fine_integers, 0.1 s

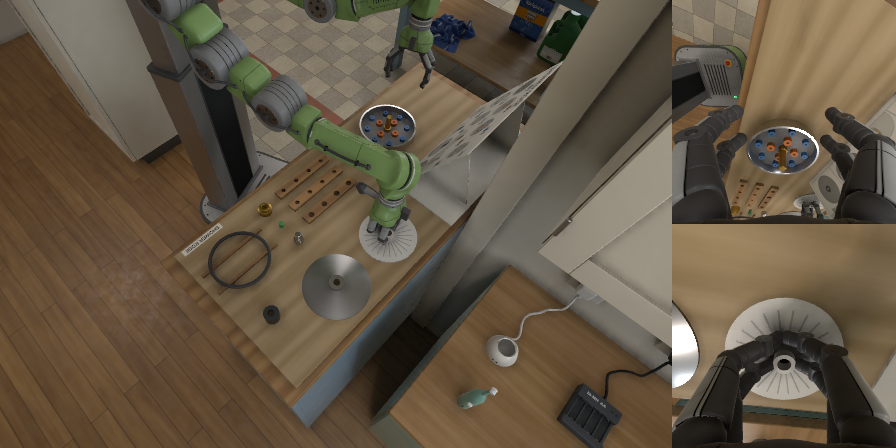R 648 -305 906, 0 0 -100, 18 98 0, 0, tips 18 -6 146, 18 4 145, -18 19 146, -18 -19 146. L 537 168 995, 0 -14 -99, 100 0 0, 91, tips 18 54 147, 18 -53 147, -18 -54 147, -18 54 146. Base. Camera 725 -828 1835, -18 46 -87, 92 40 2
64768,-30502,90638,2788,31280,-7,0,1842,-636,14563,1842,448,14549,-1842,1887,14616,-1842,-1896,14617,53665,16768,99461,21466,21479,-1571,9122,1848,5373,14683,1842,-5349,14681,-1842,-5353,14674,-1842,5358,14645,0,0,0

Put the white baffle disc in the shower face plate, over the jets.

64774,-30502,90648,2788,31277,-12,59,1842,810,13796,1842,-1689,13307,-1842,-662,13540,-1842,649,13542,53654,16760,99472,21466,21478,-1575,9125,1848,5346,14668,1842,-5327,14657,-1842,-5310,14652,-1842,5353,14635,9,9,-1
